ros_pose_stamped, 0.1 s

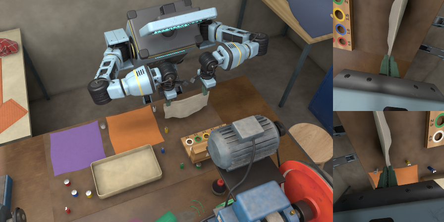R 430 -107 127, 0 0 -100, 100 0 0, 3. L 434 94 127, 1 1 -100, -100 -1 -1, 2. Base. Camera 1305 -438 1239, -58 22 -78, 36 93 -1
right_pose: {position: {x: 0.4296, y: -0.1070, z: 0.1270}, orientation: {x: 0.707, y: 0.707, z: -0.002, w: 0.000}}
right_gripper: {position: 0.0028}
left_pose: {position: {x: 0.4335, y: 0.0943, z: 0.1275}, orientation: {x: -0.709, y: 0.705, z: -0.001, w: 0.005}}
left_gripper: {position: 0.0024}
base: {forward: 0.0000, left: 0.0000, turn_left: 0.000}

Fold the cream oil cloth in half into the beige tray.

right_pose: {position: {x: 0.4296, y: -0.1070, z: 0.1500}, orientation: {x: 0.707, y: 0.707, z: -0.002, w: 0.001}}
right_gripper: {position: 0.0051}
left_pose: {position: {x: 0.4335, y: 0.0943, z: 0.1505}, orientation: {x: -0.709, y: 0.705, z: 0.001, w: 0.005}}
left_gripper: {position: 0.0000}
